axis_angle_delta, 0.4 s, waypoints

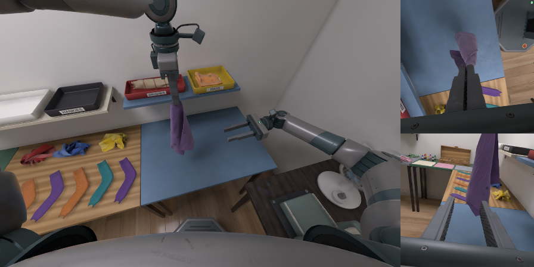R 524 -136 299, -21 96 -17, 98 22 -1, 47. L 520 85 503, 0 0 -100, -99 -15 0, 2. Base. Head 0 52. Camera 132 -2 807, 62 0 -79, 0 -100 0

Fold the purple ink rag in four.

right position: 0.4 1.2 -0.2; rotation: 0.99 0.04 -0.15 1.8
left position: -0.5 -0.3 0.0; rotation: 0.00 0.01 -1.00 17.2; gripper: 0.0
base: 0.0 0.0 0.0
head: 0.0 -0.1
